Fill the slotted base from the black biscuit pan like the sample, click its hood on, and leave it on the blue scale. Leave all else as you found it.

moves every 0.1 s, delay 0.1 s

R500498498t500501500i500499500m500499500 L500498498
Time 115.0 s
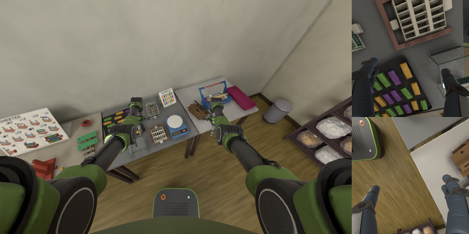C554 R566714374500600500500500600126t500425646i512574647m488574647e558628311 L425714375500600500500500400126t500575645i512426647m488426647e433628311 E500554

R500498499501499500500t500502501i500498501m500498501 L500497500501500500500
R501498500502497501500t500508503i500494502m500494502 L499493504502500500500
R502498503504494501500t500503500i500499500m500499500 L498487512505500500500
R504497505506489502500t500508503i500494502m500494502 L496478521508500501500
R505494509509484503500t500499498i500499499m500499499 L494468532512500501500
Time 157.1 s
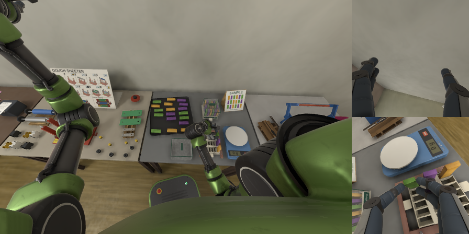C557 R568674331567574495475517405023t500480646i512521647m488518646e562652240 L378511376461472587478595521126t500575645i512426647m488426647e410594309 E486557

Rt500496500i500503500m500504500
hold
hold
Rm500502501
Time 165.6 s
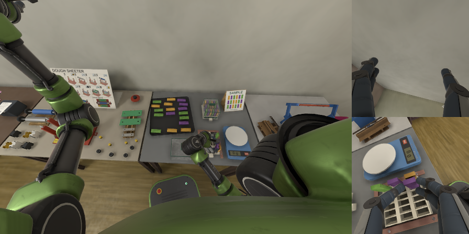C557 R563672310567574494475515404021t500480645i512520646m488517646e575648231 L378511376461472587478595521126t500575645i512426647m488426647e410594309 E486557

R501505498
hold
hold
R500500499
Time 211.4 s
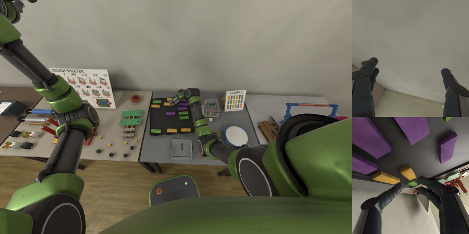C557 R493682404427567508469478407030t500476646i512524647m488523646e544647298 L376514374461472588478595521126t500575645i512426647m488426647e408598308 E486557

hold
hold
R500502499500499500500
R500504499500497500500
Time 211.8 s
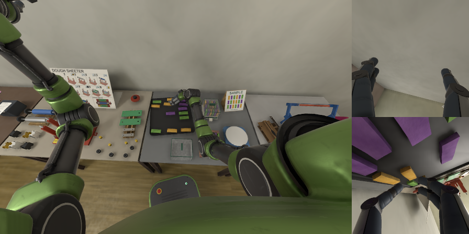C557 R493683404426567509470478407030t500476646i512524647m488523646e544647298 L376514375461472588478595521126t500575645i512426647m488426647e408598308 E486557

R500510500500496500500
R500516501500495500500
R500518501500496500500
R500517500t500504500i500495500m500496500
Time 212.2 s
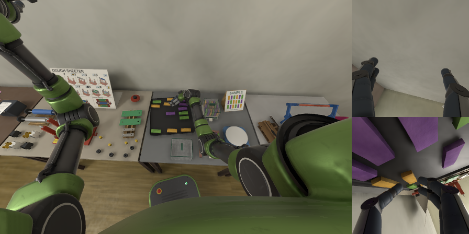C557 R493687405426567505474478406030t500476646i512524647m488523646e544646299 L376514375461472588478595521126t500575645i512426647m488426647e408598308 E486557

R500513499t500505500i500494500m500495500
R500508499t500505500i500494500m500495500
R500504499t500502499i500498499m500499500
Rt500504498i500495498m500498499
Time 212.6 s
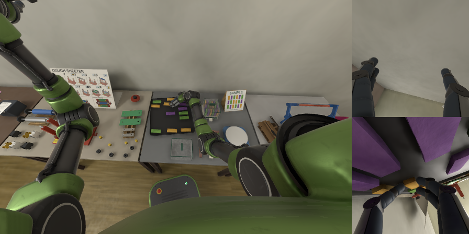C557 R493690405426567504475479406022t500480646i512521648m488518646e544646300 L376514374461472588478595521126t500575645i512426647m488426647e408598308 E486557

Rt500506497i500493497m500497498
hold
Rt500505499i500492498m500497499
hold
R500499498
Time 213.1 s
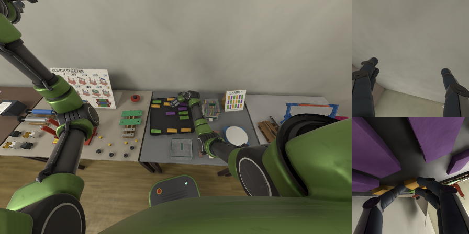C557 R492691405426567504475478406019t500482644i512521647m488515645e544645301 L376514375461472588478595521126t500575645i512426647m488426647e408598308 E486557

R500495499
R502488496499500498500
R506480491499500495500t500504499m500501501
R514475481499499489500t500501500i500494498m500503501
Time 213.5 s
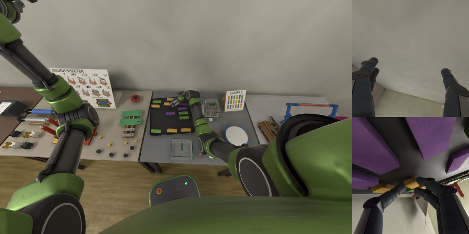C557 R493688404427568504475478406019t500481645i512520647m488515645e544646300 L376514375461472588478595521126t500575645i512426647m488426647e408598308 E486557

R522474469498499481500i500495499
R531475458497498473500
R539476448496498468500t500504499i500494498m500500501
R545477442496498466500m500499500
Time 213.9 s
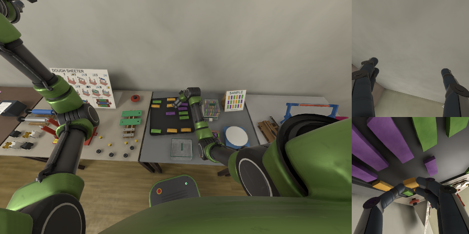C557 R500681394443582502472482406021t500480645i512520647m488517645e544648294 L376514374461472588478595521126t500575645i512426647m488426647e408598308 E486557

R548479437496498466500t500505499i500493498
R550481435496498467500t500506498i500493498m500498499
R551483435496498468500i500492498m500498499
R552484435496498469500t500506498m500498499
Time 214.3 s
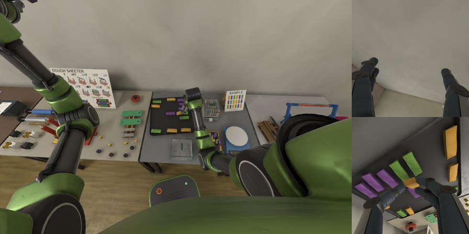C557 R517675374478597498468491406020t500481645i512520647m488515645e544653284 L376514375461472588478595521126t500575645i512426647m488426647e408598308 E486557

R552486435496498469500
R552489435496498468500
R552491435495498467500
R551493438495498465500
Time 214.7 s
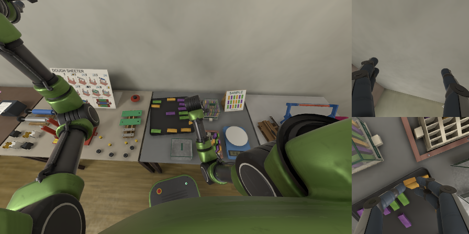C557 R535671353513599494468499405019t500481645i512520647m488514645e546656270 L376514375461472588478595521126t500575645i512426647m488426647e408598308 E486557

R549495443495498464500
R543499452496498466500
R535502463496499470500
R526504475497499476500
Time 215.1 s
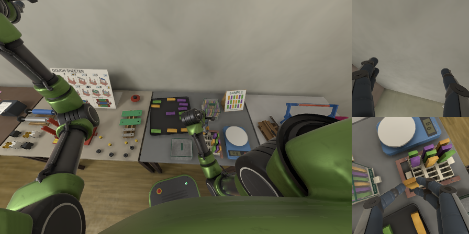C557 R553666337550586491471506404019t500481645i512520647m488514645e555654256 L378511376461472587478595521126t500575645i512426647m488426647e410594309 E486557

R518505484498499482500t500504499
R512505491498499488500t500502500i500493498m500502501
Rt500501500i500494498m500503501
hold
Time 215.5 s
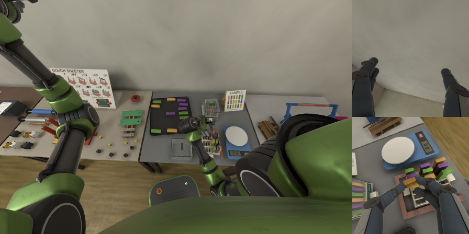C557 R560667332566574489474510404020t500481645i512520647m488515645e558654249 L378511376461472587478595521126t500575645i512426647m488426647e410594309 E486557

hold
Rt500503499
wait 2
R501500499
R502500500
R502502500
R502503500
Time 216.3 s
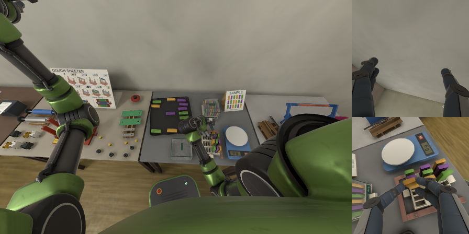C557 R560667332567574489474509404021t500480645i512520647m488517645e559654249 L378511376461472587478595521126t500575645i512426647m488426647e410594309 E486557

R501505499501500500500
R501506498
R500506498502500500500
R500506498503500500500
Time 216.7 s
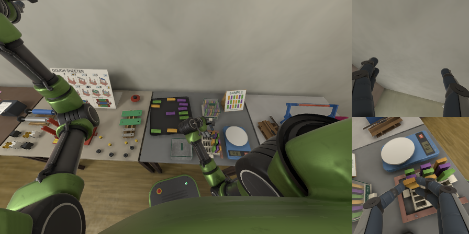C557 R560669332567574489474510404021t500480645i512520647m488517645e559654248 L378511376461472587478595521126t500575645i512426647m488426647e410594309 E486557

R500506497503500500500
R501506497503500500500
R501506497503500500500
R500506497504500500500
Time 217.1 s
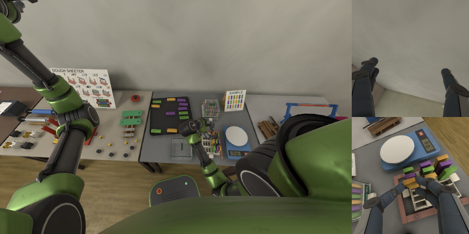C557 R560671331567574492474513404021t500480645i512520647m488517645e560653246 L378511376461472587478595521126t500575645i512426647m488426647e410594309 E486557

R500506497
R500506497503500500500
R501505497
R501503498
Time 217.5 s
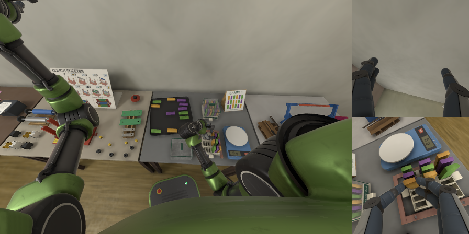C557 R560673331567574494474516405021t500480645i512520647m488517645e562653245 L378511376461472587478595521126t500575645i512426647m488426647e410594309 E486557

hold
hold
hold
Rt500502499i500498499
Rt500500499i500499500
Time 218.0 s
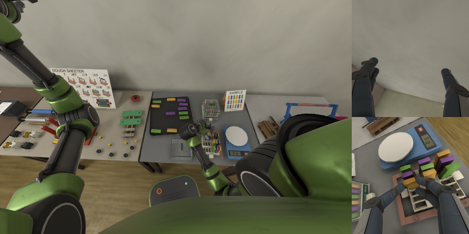C557 R560674331567574495474517405021t500480645i512520647m488517645e562653244 L378511376461472587478595521126t500575645i512426647m488426647e410594309 E486557

Rt500498500i500501500m500502500
Rt500497500i500503500m500503500
Rt500497500i500503500m500504500
hold
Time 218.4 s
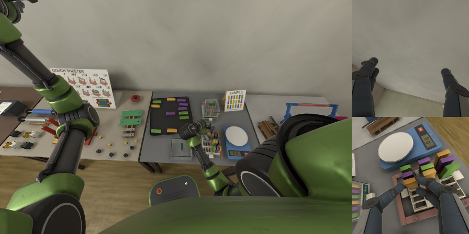C557 R560674331567574495474517405026t500478645i512522647m488519646e562653244 L378511376461472587478595521126t500575645i512426647m488426647e410594309 E486557

Rm500503501
hold
R499498499m500502501
R496494499
